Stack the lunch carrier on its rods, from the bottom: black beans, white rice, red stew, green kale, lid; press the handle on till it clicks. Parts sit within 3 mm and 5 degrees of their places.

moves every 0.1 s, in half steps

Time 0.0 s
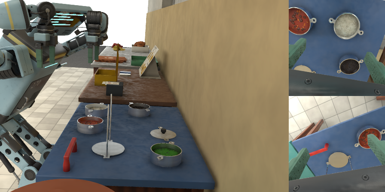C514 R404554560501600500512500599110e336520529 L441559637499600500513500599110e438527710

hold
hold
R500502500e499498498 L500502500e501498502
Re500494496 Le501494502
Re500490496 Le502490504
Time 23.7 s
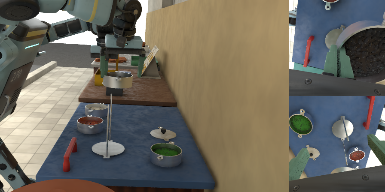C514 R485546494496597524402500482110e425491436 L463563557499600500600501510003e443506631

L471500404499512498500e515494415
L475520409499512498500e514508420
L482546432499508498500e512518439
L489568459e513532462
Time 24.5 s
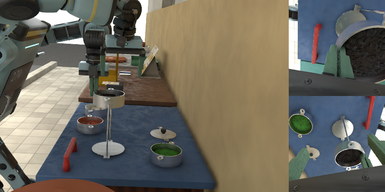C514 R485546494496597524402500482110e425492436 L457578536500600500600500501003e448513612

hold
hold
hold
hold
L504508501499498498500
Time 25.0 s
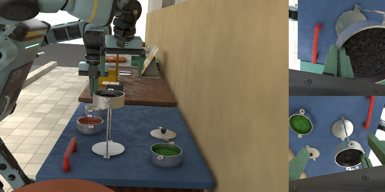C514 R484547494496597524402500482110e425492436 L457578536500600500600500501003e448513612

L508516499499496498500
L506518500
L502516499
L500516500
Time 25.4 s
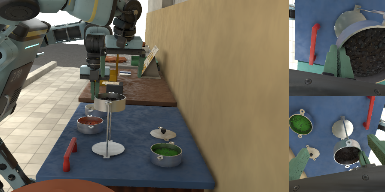C514 R485547494496597524402500482110e425492436 L458582536500600500600500503003e448515612

L500514500
L500508500
hold
hold
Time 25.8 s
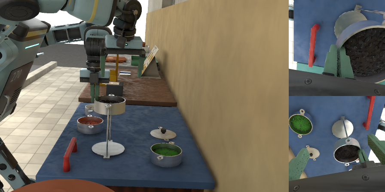C514 R485547494496597524402500482110e425492436 L458584536500600500600500503003e449516612

hold
L500514500e501502496
L500534500e503512495
L500556500e504524494
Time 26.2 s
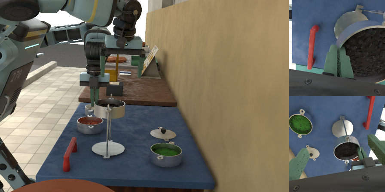C514 R484547494496597524402500482110e425492436 L458590536500600500600500503003e449518611

L500568500e506534492
L500582500e506544492
L500590500e505552490
L502590499e503550484
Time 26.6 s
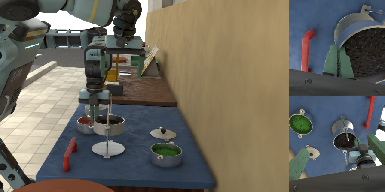C514 R485547494496597524402500482110e425492436 L458608536500600500600500503003e450527609

L501586502e502548487
L501570502e501540489
L500556500e499532490
L500540500e499522490
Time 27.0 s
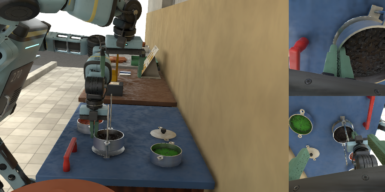C514 R485546494496597524402500482110e425492436 L458623536500600500600500503003e450537607

L500530500500500500529e498516494
L500516500
hold
hold
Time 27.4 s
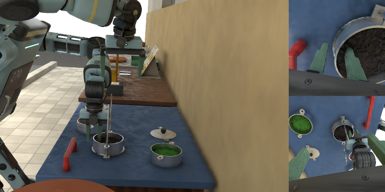C514 R484547494496597524402500482110e425492436 L458626536500600500600500503032e450539606

hold
hold
R487500500500506500500 L500480500
R471498501500512500500 L500456500
R454498500500520500500 L500430500500502500500
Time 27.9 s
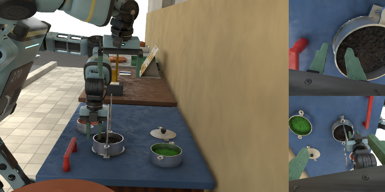C514 R482547494497597524401500486110e423491434 L458622536500600500600500503032e450537607

R444498501500528500500 L500412500500504500500
R437498501502530499500 L500398500500506500500e498438513
R439498501502528499500 L500394500500506500500e495434512
R450496501500524500500 L500390500500506500500e493436511
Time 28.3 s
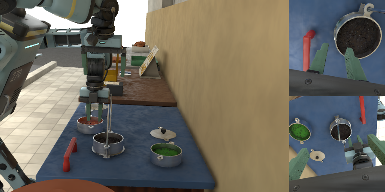C514 R469546494503597524400501507110e413489427 L458601536500600500600500499032e450524610

R465498501501518502500 L499392504501506502500e492444513
R482498502 L500394519501506502500e488442523
L501402535502506499540
R500500500 L502418560502506499540
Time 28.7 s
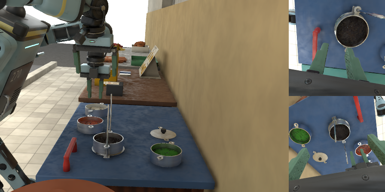C514 R464546494504597525401500515110e409489425 L458578540500600500600500495038e447512616

L503440583500506500540
L503464600500506500540
L503484608500506500540e472496601
L504500610501506502529e467502599
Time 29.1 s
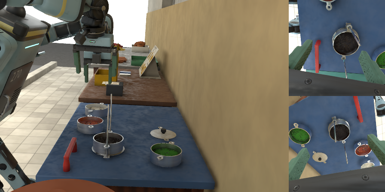C514 R464546494504597525401500515110e409489425 L458569560501600500599499490095e442508636

L503504608501506502500
L503508608
L503514608502504499500
L503520608502506499500e447520584
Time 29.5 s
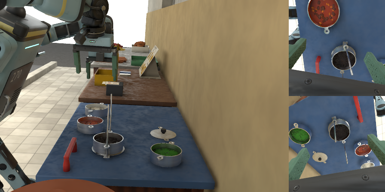C514 R464546494504597525401500515110e409489425 L459571583500600500599500486110e433512656

L503524608501506502500e443522579
L504528606501506502500e440526574
L504534604500506500500e439532566
L503538602502506499500e439534559
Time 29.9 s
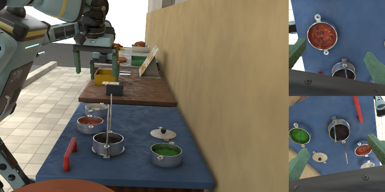C514 R464546494504597525401500515110e409489425 L460577606500600499598500482110e420518673

L503542602502504499500e437532554
L503546600502504499500e437528547
L502550598500506500500
L504552597500506500500
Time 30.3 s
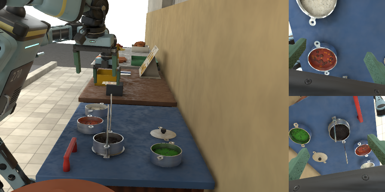C514 R464546494504597525401500515110e409489425 L461587628500600500597500477110e407525683

R500500500 L504550597502504499500
L503546594502504499500
L504542585500504500500
L502534566500504500500
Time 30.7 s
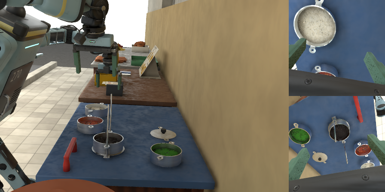C514 R464546494504597525401500515110e409489425 L462597648500600500597500474110e396530688

L501526548
L502514525
L501504508
hold
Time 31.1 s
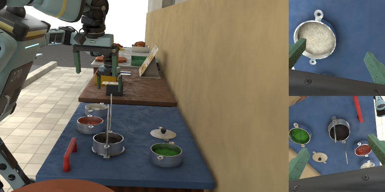C514 R464546494504597524401500515110e409489425 L462600655500600500596500473110e394532689

hold
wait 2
R497500499
R495498497
hold
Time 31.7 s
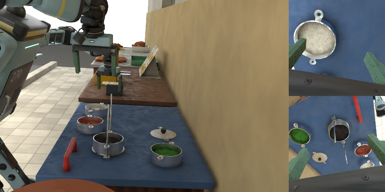C514 R463546494504597524401500515110e409489425 L462600654500600500596500473110e394532689

hold
R500500500
hold
L499506496500500500460
L498518488500500500460
L498536480500500500460e513500496
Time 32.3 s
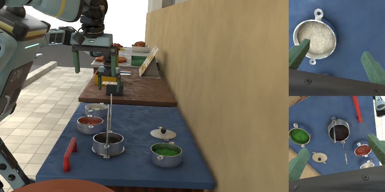C514 R463546494504597524401500515110e409489425 L461602653500600500596500473090e394532689

L497554470500502500460
L495562466500500500460
L492564467500500500471
L495560477
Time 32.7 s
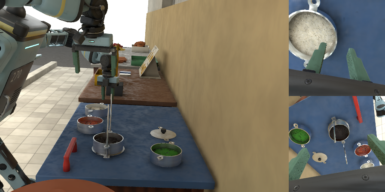C514 R463546494504597524401500515110e409489425 L460616646500600500596500473032e401535687

L497556484
L499548492
L499542498
L501534502
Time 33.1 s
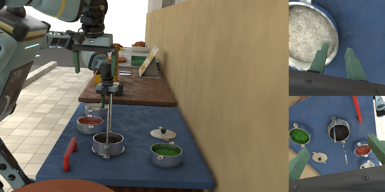C514 R464546494504597524401500515110e409489425 L460625644500600500596500473032e403538686

L500518500
hold
hold
L500500500500500500468
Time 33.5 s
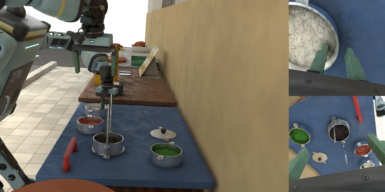C514 R463546494504597524401500515110e409489425 L460628644500600500596500473032e403539685

hold
hold
hold
hold
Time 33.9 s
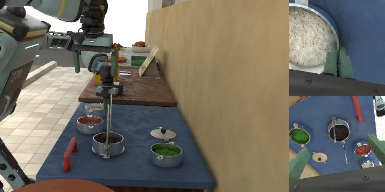C514 R463546494504597524401500515110e409489425 L460628645500600500596500473003e403539685

hold
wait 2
L499480498500498500500
L500458494e495480504
L506434479500496500500
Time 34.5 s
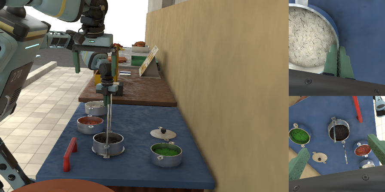C514 R464546494504597524401500515110e409489425 L460622644500600500597500474003e403537686

L509420463500494500500
L515418441501494502500
L520424426501494502500
L522428417501494502500e555470468
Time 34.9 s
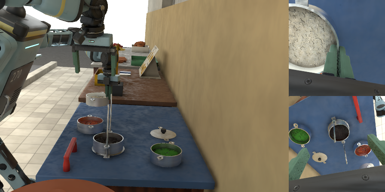C514 R463546494504597524401500515110e409489425 L464606630500600500598500479003e408532683

L520428418500494500500e555468463
L520428418500494500500e557466456
L520430418501494502500e558466452
L524428417500492500500e555462449
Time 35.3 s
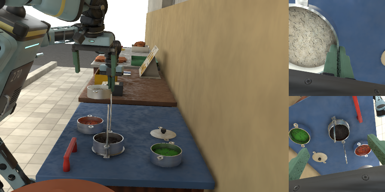C514 R463546494504597524401500515110e409489425 L468590612500600500599500483003e420525675

L519434416501492502500e554468445
L523432413500494500500e552466439
L522440411498494501500e551464431
L523442409498494501500
